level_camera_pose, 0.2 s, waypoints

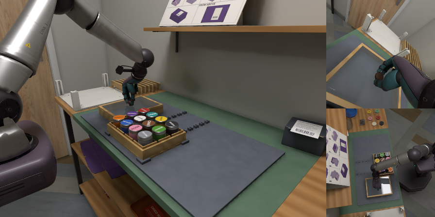R -157 317 898, 1 100 -1, -64 1 77, 22, tips 17 28 126, 21 65 127, 4 64 127, -10 41 66, -21 39 59. Base. Camera 394, 0 37 93, 100 1 0
R461579474501600499436501577022t500500500i500500500m500500500r500500500l500500500 B500500500

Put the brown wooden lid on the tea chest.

R461570474500600500442500582007t499520494i499492498m501485493
